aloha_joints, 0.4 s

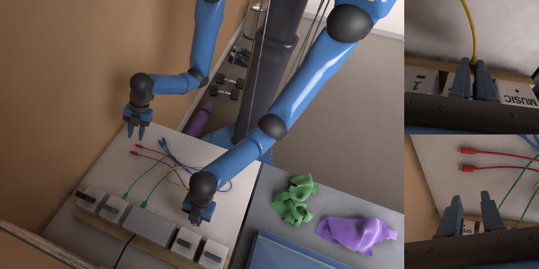R joints 11 4 121 0 -105 -32, 494 -295 884, 34 -6 -94, -34 92 -18, 30. L joints -17 32 69 -4 -92 24, 634 62 814, 16 2 -99, -13 99 0, 11. Torso joints 636. Base. Camera 841 174 1656, -51 -27 -82, -50 87 3
[-0.297, 0.557, 1.203, -0.069, -1.611, 0.417, 0.12, 0.191, 0.074, 2.111, 0.001, -1.835, -0.566, 0.32, 0.636, 0.000, 0.000, 0.000]

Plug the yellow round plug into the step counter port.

[-0.294, 0.566, 1.186, -0.068, -1.600, 0.415, 0.00, 0.191, 0.074, 2.110, 0.001, -1.835, -0.566, 0.32, 0.636, 0.000, 0.000, 0.000]
